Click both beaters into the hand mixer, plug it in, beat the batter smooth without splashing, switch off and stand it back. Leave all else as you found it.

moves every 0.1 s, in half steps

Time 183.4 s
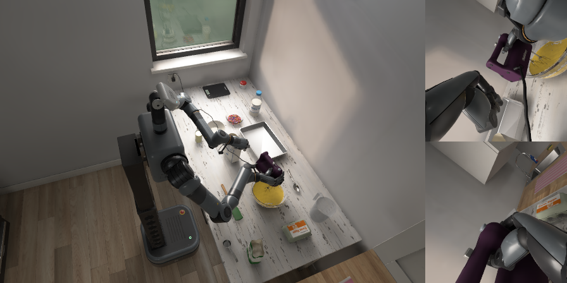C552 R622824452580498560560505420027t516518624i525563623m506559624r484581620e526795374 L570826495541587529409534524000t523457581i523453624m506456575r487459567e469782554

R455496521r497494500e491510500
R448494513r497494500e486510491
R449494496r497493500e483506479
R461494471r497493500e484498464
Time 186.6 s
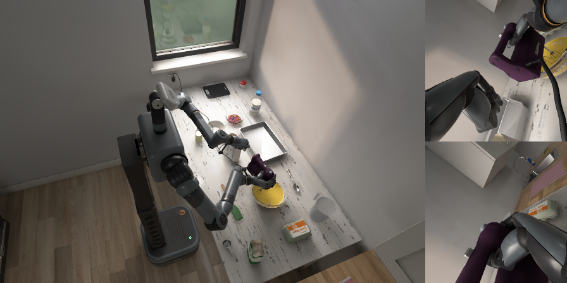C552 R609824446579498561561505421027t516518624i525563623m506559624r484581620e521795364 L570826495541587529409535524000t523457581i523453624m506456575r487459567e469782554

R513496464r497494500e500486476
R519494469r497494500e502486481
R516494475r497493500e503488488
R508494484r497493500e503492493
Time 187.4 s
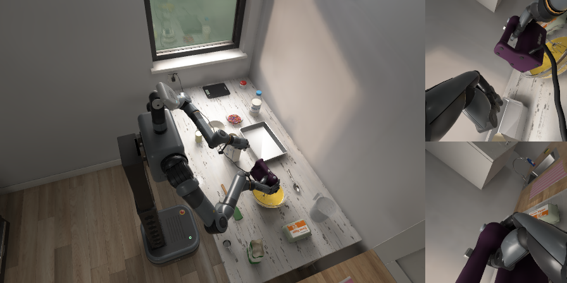C552 R613824439580498560561505421027t516518624i525563623m506559624r484581621e521792359 L570826495541587529409535524000t523457581i523453624m506456575r487459567e469782554

Rr497493500
Rr497494500
Rr497494500
Rr497493500
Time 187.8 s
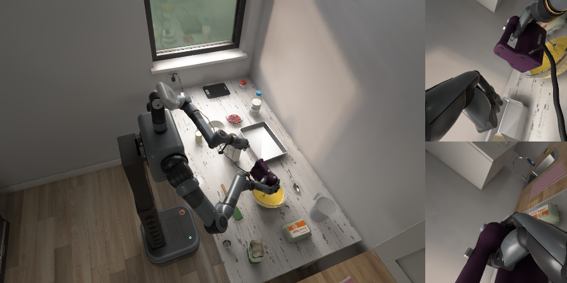C552 R613824439580498560561506421027t517518624i525563623m506559624r484581621e521792360 L570826495541587529409534524000t523457581i523453624m506456575r487459567e469782554

Rr497493500
Rr497493500
Rr497493499
Rr497493499
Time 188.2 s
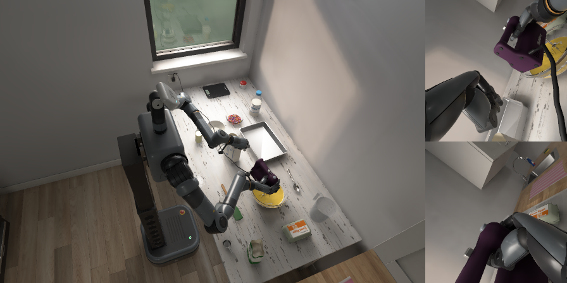C552 R613824439580498561561506421027t517518624i525563623m506559624r484580621e521792360 L570826495541587529409535524000t523457581i523453624m506456575r487459567e469782554

Rr497493500
Rr497494500
Rr497494500
Rr497493500
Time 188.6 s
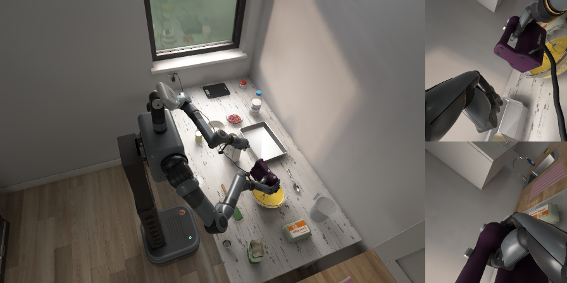C552 R613824439580498560561506421027t517518624i525563623m506559624r484581621e521792360 L570826495541587529409535524000t523457581i523453624m506456575r487459567e469782554

Rr497493500
Rt507534493r497493500
Rr497493499
Rr497493499
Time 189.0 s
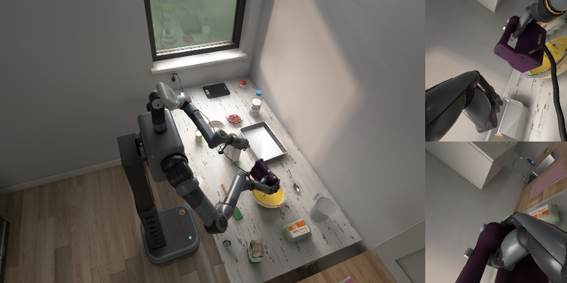C552 R613824439580498560561505421027t516518624i525563623m506559624r484581621e521792360 L570826495541587529409535524000t523457581i523453624m506456575r487459567e469782554

Rr497493499
Rr497494500
Rr497494500
Rr497494500
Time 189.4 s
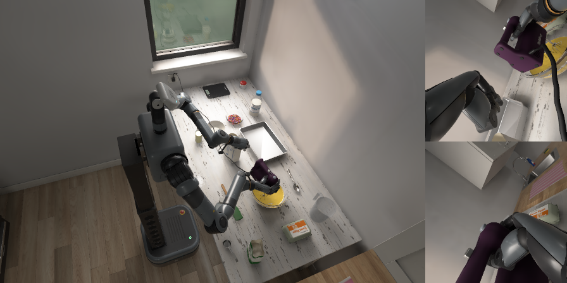C552 R613824439580498560561505421027t516518624i525563623m506559624r484581620e521792360 L570826495541587529409535524000t523457581i523453624m506456575r487459567e469782554

Rr497494500
Rr497493500
Rr497493500
R502494496r497493500 L499494497498500499500
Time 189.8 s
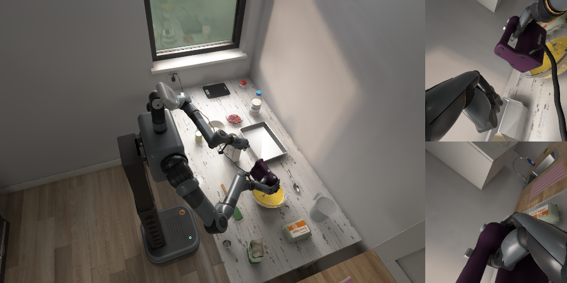C552 R613824439580498561561505421027t516518624i525563623m506559624r484581621e521792360 L570826495541587529409535524000t523457581i523453624m506456575r487459567e469782554

R515494487r497493500 L507480490492502498500
R532496480r497493500 L517462482484504497500
R546496482r497493500 L530446474476506495500e514486502
R549496494r497493500 L538434467469506494500e520484500
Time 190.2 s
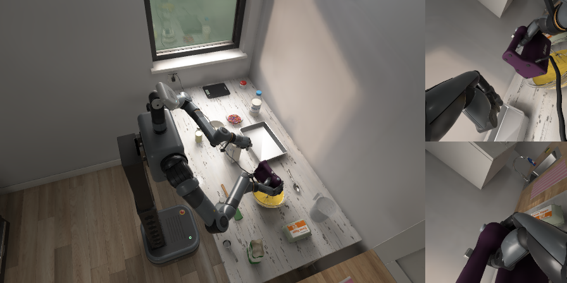C552 R618824436580498561561505421027t516518624i525563623m506559624r484581621e522791360 L573821492543588520410538523000t523457581i523453624m506456575r487459567e471781554

R532498526r497493499 L541428464465506495500e521488497
R507502550r497493499 L539432463465508495500e521492492
R486504553502498505500r497493500 L538442461466508493500e522500486
R475502539r497494500 L539454459466508493500
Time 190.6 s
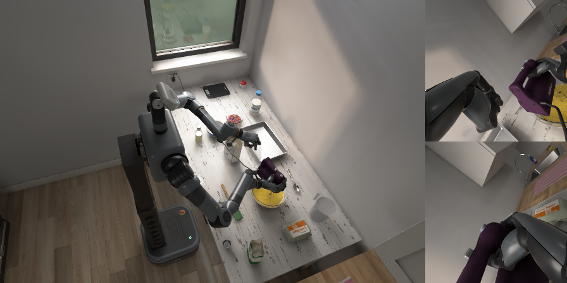C552 R623825444579498561561505421027t516518624i525563623m506559624r484581620e525793367 L584805482547588493413547516000t523457581i523453624m506456575r487459567e476779553

R472500522r497493500 L541474451466508493500
R476498509r497493500 L543490445466508493500
R478498499r497493500 L543502447468506494500
R484498492r497493500 L538508452471506495500
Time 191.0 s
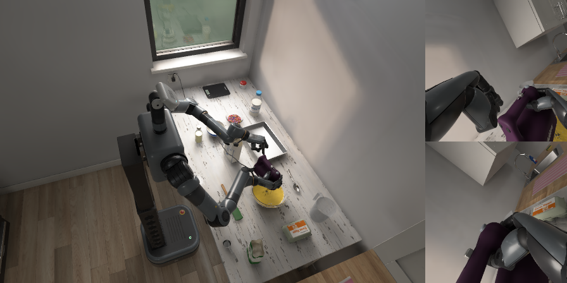C552 R618825447579498561561505421027t516518624i525563623m506559624r484581621e524795368 L593801471549582471416553509000t523457581i523453624m506456575r487459567e480786544

R489498495r497493500 L529512463476504495500
Rr497493500 L520516472482504496500
Rr497493500 L511522481
Rr497493499 L506528487
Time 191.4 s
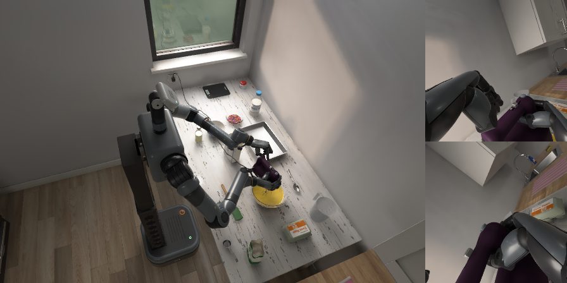C552 R617825446579498561561506421027t516518624i525563623m506559624r484581621e523795367 L599805463550575456417556503000t523457581i523453624m506456575r487459567e482792535

Rr497493499 L502530490
Rr497493500 L502524490
Rr497494500 L503518488498500499500
Rr497494500 L506510487
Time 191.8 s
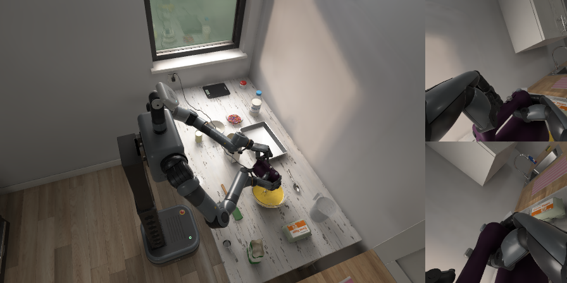C552 R617825446579498561561506421027t516518624i525563623m506559624r484581620e523795367 L600810461550575456418557503000t523457581i523453624m506456575r487459567e481796531

Rr497493500 L507504486
Rr497493500 L507500486
Rr497493500 L508500484
Rr497493500 L508500484
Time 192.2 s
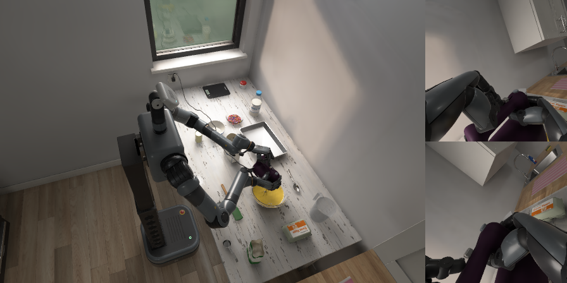C552 R617825446579498561561506421027t516518624i525563623m506559624r484581621e523795367 L603811458550574456418557502000t523457581i523453624m506456575r487459567e483796527

Rr497493500 L508500484
Rr497493500 L508500484i500498501e513496491
Rr497493499e505498503 Le508494497
Rr497493499
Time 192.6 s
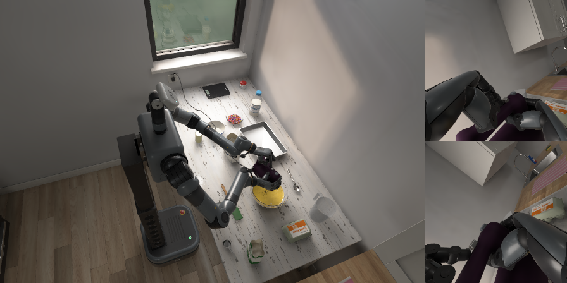C552 R617825446579498561561506421027t517518624i525563623m506559624r484581621e523795367 L604811455550574456418557502000t523456581i524453624m506456575r487459567e485796525

Rr497493500
Rr497494500
Rr497494500 Li500500499
Rr497493500
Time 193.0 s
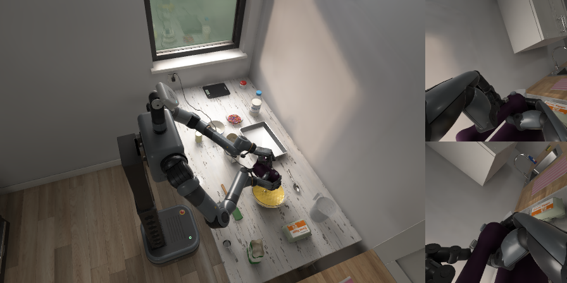C552 R617825446579498561561506421027t517518624i525563623m506559624r484581621e524795367 L604811455550574456418557502000t523456580i524452624m506456575r487459567e485796525

Rr497493500
Rr497493500 Li500499500
Rr497493500 L496492503
Rr497493500 L487474514
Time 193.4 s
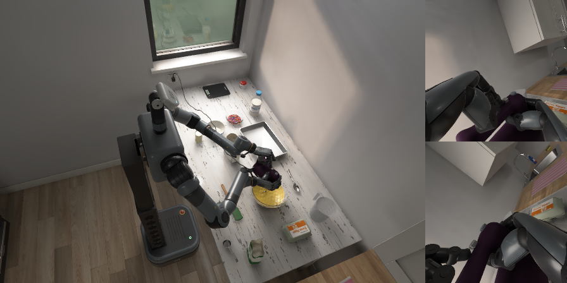C552 R617825446579498561561506421027t517518624i525563623m506559624r484581621e524795367 L604810455550574456418557502000t523457581i523453624m506456575r487459567e485796526

Rr497493500 L476456528504498502500
Rr497493499 L463450547510496502500
R501498498r497493499 L452458559519496502500
R511498492r497493500 L450474565529496505500
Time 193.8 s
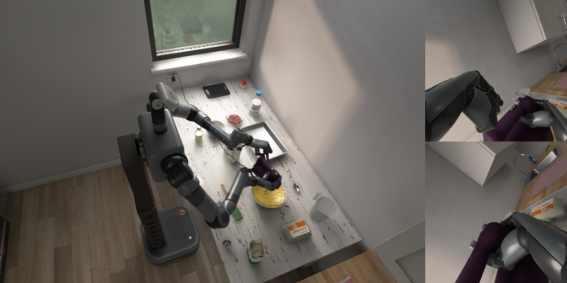C552 R617825446579498561561506421027t517518624i525563623m506559624r484581620e524794367 L597802465550578463417555505000t523457581i523453624m506456575r487459567e482789539

R519498491r497494500 L450490565535494505500e478448569
R521498499r497494500 L450506560537492506500e475454557
R515496511r497493500 L451520557537492506500e474466545
R510496520r497493500 L453538553534492507500
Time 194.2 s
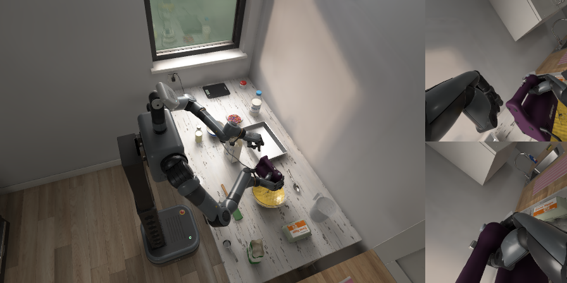C552 R621825446579498561561506421027t517518624i525563623m506559624r484581621e525794368 L586803479548587487414550514000t523457581i523453624m506456575r487459567e477780551

R503492530r497493500 L454552547534492507500
R496488536r497493500e510502527 L454564542537494506500
R486488535r497493500e507502523 L454568536535494505500
R473488529r497493500e500506513 L459566531532492506500
